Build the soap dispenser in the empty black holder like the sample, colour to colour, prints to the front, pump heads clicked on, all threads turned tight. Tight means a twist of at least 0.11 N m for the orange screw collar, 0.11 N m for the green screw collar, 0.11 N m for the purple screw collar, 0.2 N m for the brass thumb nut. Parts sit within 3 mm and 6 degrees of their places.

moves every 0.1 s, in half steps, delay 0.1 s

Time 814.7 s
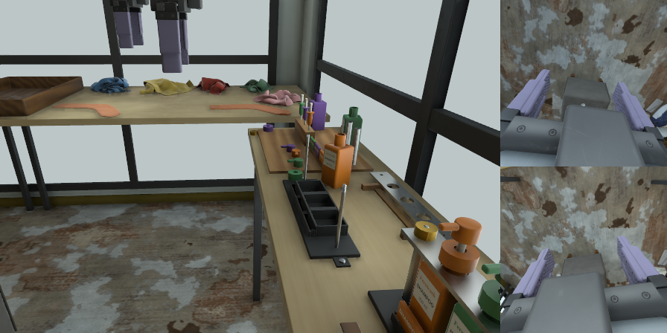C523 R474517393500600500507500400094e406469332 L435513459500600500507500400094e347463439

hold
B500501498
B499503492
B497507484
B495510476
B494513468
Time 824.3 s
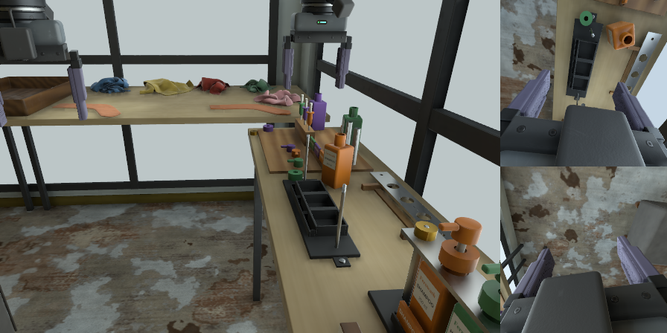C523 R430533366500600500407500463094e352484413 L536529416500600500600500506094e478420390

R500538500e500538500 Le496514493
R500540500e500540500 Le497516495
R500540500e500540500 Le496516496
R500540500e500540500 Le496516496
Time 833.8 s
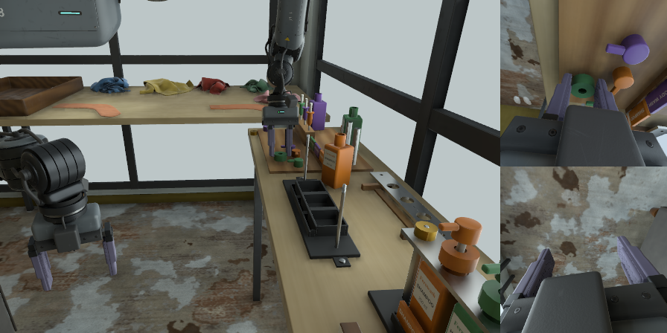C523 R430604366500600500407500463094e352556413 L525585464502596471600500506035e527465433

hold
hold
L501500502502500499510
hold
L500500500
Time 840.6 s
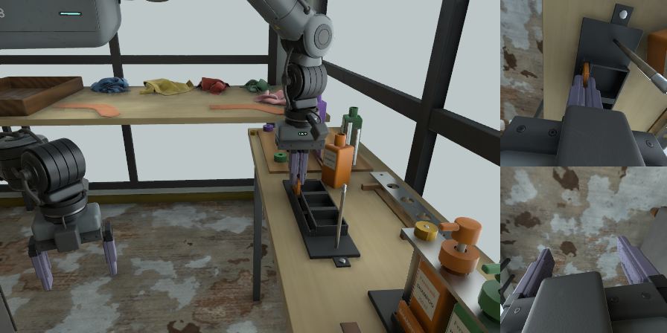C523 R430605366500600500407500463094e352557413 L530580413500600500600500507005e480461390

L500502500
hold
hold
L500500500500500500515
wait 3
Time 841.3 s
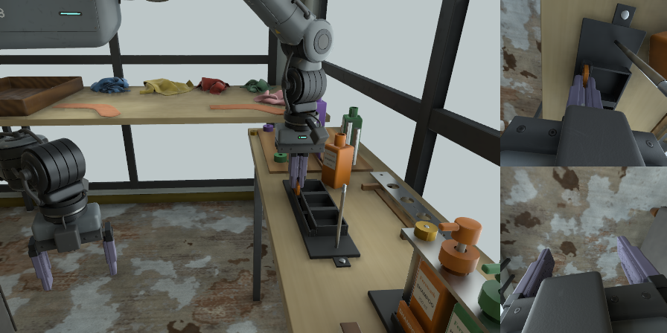C523 R430605366500600500407500463094e352557413 L530581413500600500600500507005e480461390

hold
hold
L498490501
L499470503
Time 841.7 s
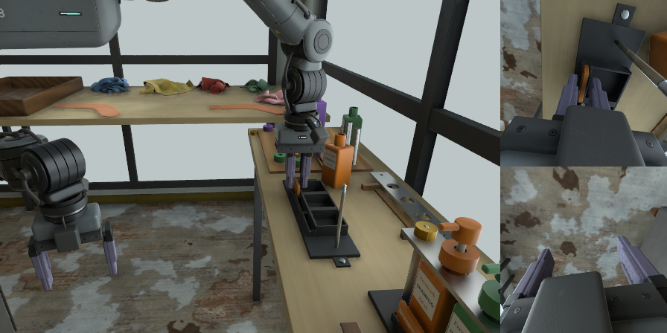C523 R430605366500600500407500463094e352557413 L530581413500600500600500507020e480461390

L504442509e495454507
L511412521e493434513
L515398535e496430518
L516400546e500434522
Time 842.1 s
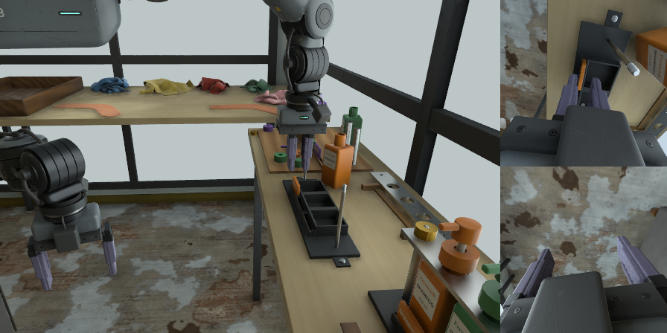C523 R430604366500600500407500463094e352556413 L531569415500600500600500507020e478452391

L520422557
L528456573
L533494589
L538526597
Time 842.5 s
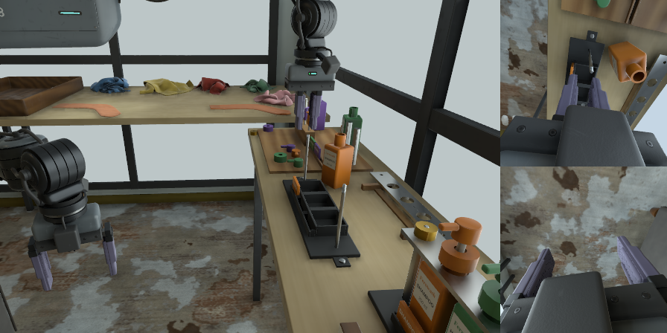C523 R430605366500600500407500463094e352556413 L536552428500600500600500507020e482442396

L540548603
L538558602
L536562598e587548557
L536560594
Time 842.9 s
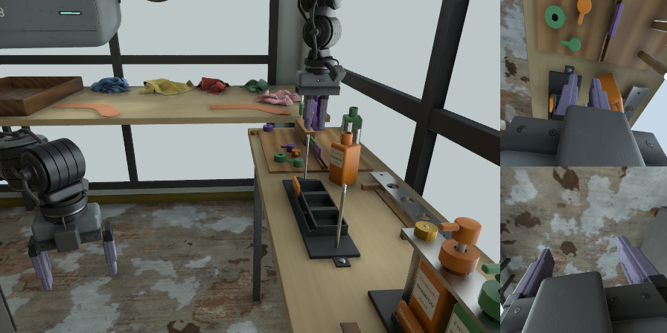C523 R430604366500600500407500463094e352556413 L545561450499600500600501507020e502451405

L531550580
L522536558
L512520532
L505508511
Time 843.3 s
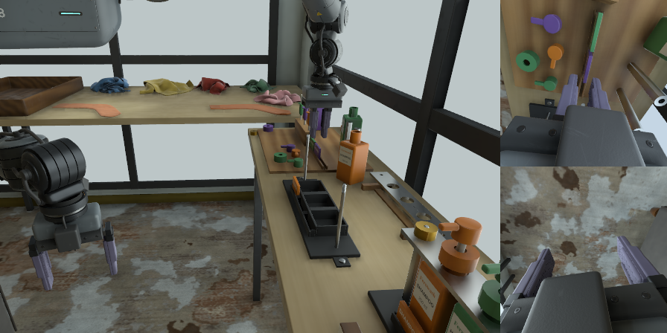C523 R430605366500600500407500463094e352556413 L551572467499600500600501507020e517460418

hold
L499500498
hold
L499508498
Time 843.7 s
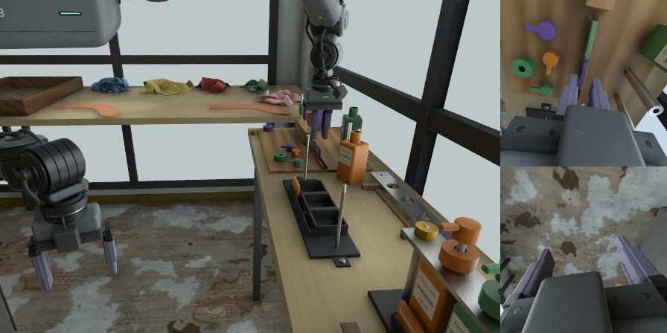C523 R430605366500600500407500463094e352556413 L552573469500600500600500507020e518461419

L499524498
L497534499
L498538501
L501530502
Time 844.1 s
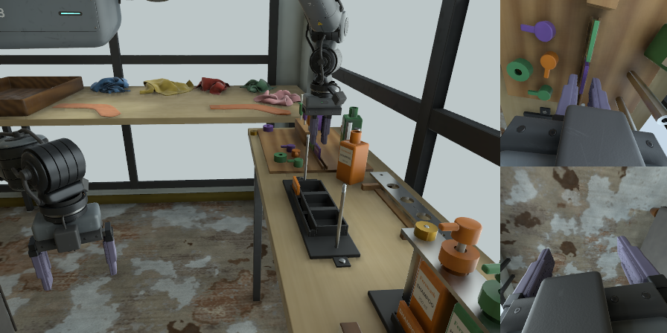C523 R430605366500600500407500463094e352556413 L552577468500600500600500507020e518464419

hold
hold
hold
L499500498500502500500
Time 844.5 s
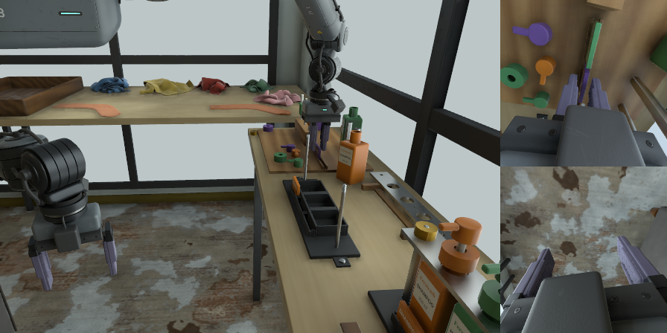C523 R430605366500600500407500463094e352556413 L552581469500600500600500507020e519467420

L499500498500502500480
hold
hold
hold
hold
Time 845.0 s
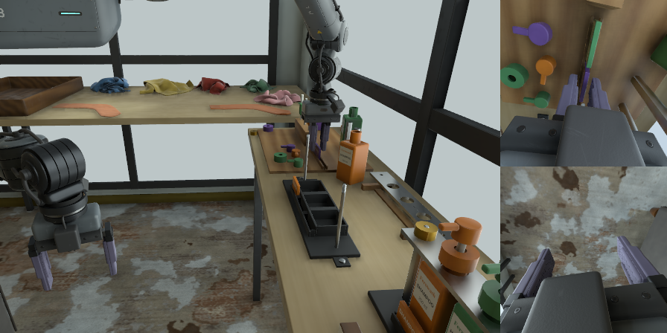C523 R430605366500600500407500463094e352556413 L552581468500600500600500506020e519467420

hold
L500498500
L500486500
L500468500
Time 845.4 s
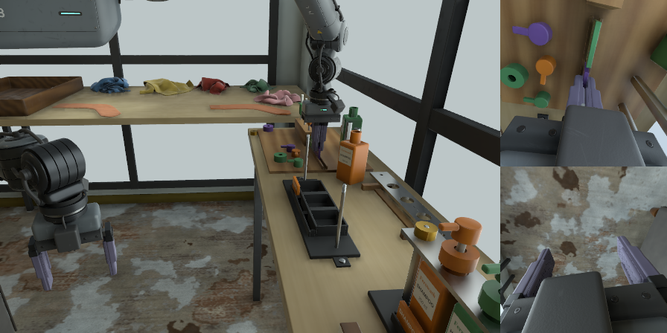C523 R430605366500600500407500463094e352556413 L552581468500600500600500507005e519467420

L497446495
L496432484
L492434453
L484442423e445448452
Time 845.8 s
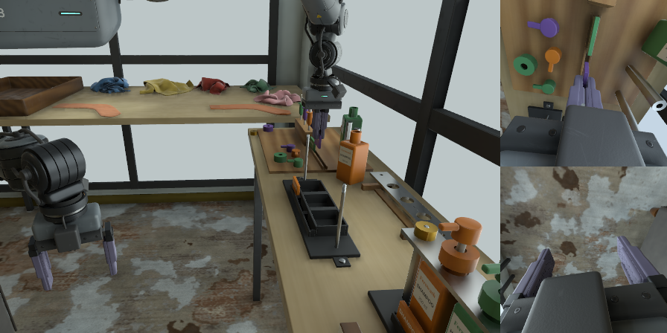C523 R430605366500600500407500463094e352556413 L551570467500600500600500507005e516460417

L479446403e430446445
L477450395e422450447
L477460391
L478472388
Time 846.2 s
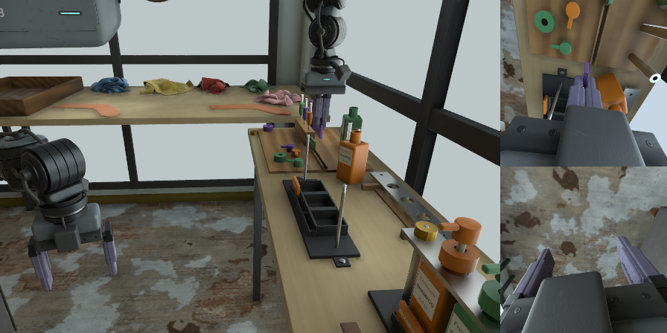C523 R430605366500600500407500463094e352556413 L547558447500600500600500507005e500448405

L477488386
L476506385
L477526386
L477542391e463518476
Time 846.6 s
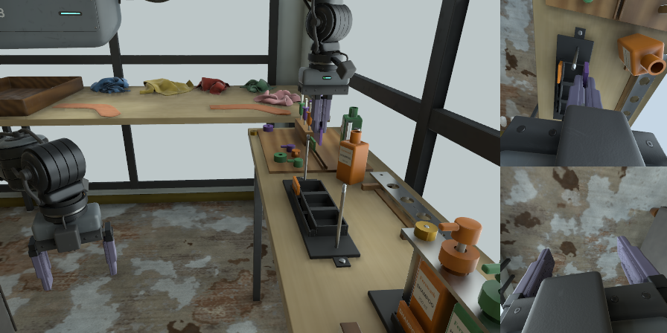C523 R430605366500600500407500463094e352556413 L541555422500600500600500507005e484445396

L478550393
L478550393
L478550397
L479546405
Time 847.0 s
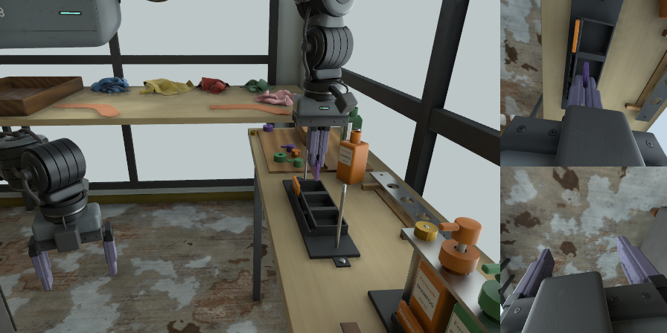C523 R430605366500600500407500463094e352556413 L536565397499600501600501507005e477450391

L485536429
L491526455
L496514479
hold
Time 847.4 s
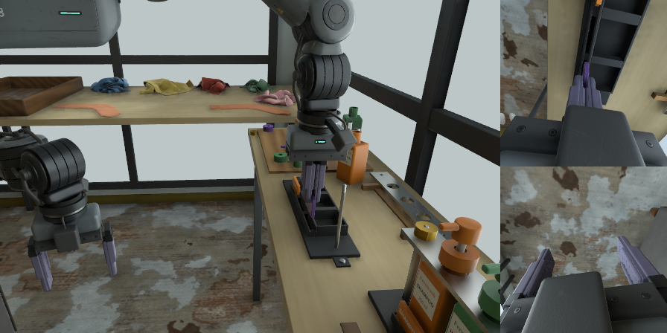C523 R430605366500600500407500463094e352556413 L532573381500600500600500507005e474457388

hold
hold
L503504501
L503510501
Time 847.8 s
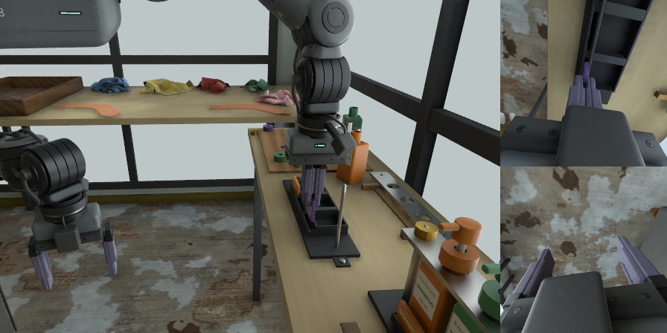C523 R430605366500600500407500463094e352556413 L532574381500600500600500506005e474457388

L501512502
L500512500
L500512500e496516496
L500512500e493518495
